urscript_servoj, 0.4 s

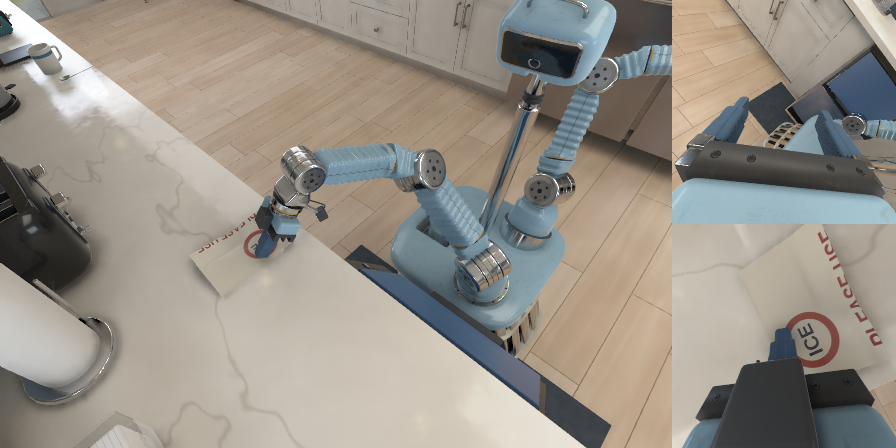R joints 18 -39 -61 61 -43 77 4, -271 -644 929, -18 -54 -82, -95 31 1, 0. L joints -14 -14 -23 86 26 89 127, 381 294 964, 35 -73 -59, -74 -60 30, 94. Torso joints 252. Camera 224 -837 1591, -49 41 -76, 71 70 -8
servoj([0.3179, -0.6790, -1.0671, 1.0692, -0.7521, 1.3355, 0.0759]) # right
rq_move(255) # right
servoj([-0.2495, -0.2435, -0.4061, 1.5083, 0.4474, 1.5488, 2.2215]) # left
rq_move(0) # left
set_torso([0.252])

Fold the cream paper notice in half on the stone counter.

servoj([0.2868, -0.6602, -1.0797, 0.9962, -0.7454, 1.3819, 0.0527]) # right
